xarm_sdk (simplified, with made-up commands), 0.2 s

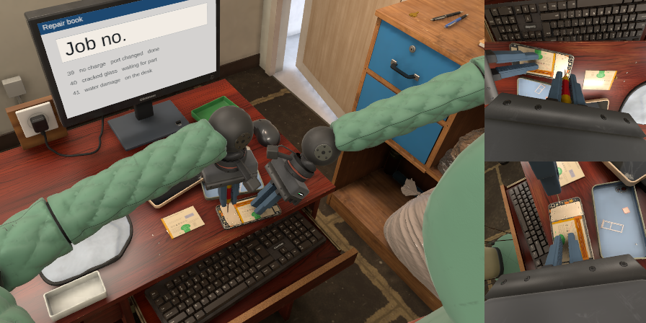R 606 -191 21, 13 66 -74, 98 -18 0, 13. L 622 -116 75, 0 0 -100, 22 98 0, 13. Base. Camera 95 211 824, 58 -40 -71, -53 -85 4
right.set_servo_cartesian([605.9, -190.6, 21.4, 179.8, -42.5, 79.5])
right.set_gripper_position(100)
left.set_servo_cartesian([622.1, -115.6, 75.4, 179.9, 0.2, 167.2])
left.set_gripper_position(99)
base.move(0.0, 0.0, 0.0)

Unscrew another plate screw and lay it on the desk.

right.set_servo_cartesian([605.1, -190.9, 17.0, 180.1, -42.0, 79.4])
left.set_servo_cartesian([621.9, -94.3, 79.0, 180.1, -0.3, 140.2])
left.set_gripper_position(0)
base.move(0.0, 0.1, 0.0)
